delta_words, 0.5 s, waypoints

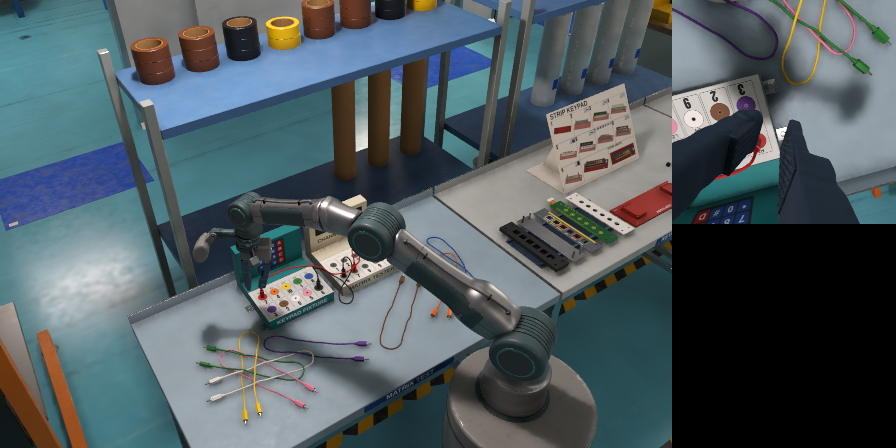R -277 1194 1226, -7 99 -7, -100 -7 -3, 21. Base. Camera 1347, -2 63 78, 100 3 0

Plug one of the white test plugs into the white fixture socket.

R left 17 up 2 near 113 tipnear 22 cw 23 tipleft 11 open 11 B500500500
